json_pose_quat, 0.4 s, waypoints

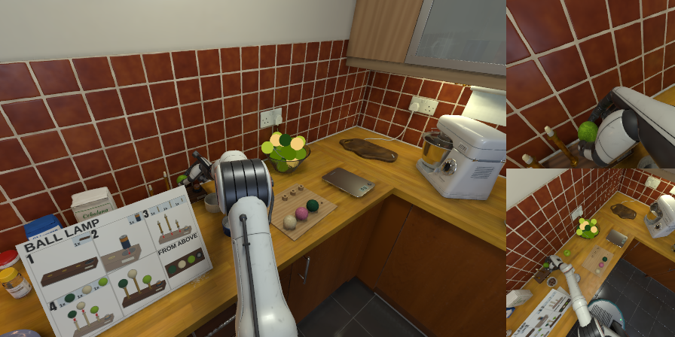R 859 -257 1028, 55 57 -61, 72 -69 0, 25, tips 23 35 176, 23 99 177, 9 64 89, -15 61 80, -32 60 72. Base. Head -42 32. Camera 8 96 1631, 63 -57 -53, -67 -74 0
{"arm": {"position": [0.859, -0.257, 1.028], "rotation": [0.171, -0.826, -0.351, -0.407], "gripper": 0.025, "thumb": [0.023, 0.035, 0.176], "index": [0.023, 0.099, 0.177], "middle": [0.009, 0.064, 0.089], "ring": [-0.015, 0.061, 0.080], "little": [-0.032, 0.060, 0.072]}, "base": [0.000, 0.000, 0.000], "head": [-0.732, 0.560]}

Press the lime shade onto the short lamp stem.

{"arm": {"position": [0.857, -0.256, 1.007], "rotation": [0.172, -0.827, -0.350, -0.405], "gripper": 0.011, "thumb": [0.023, 0.064, 0.168], "index": [0.025, 0.072, 0.170], "middle": [0.009, 0.063, 0.089], "ring": [-0.015, 0.062, 0.079], "little": [-0.031, 0.060, 0.073]}}
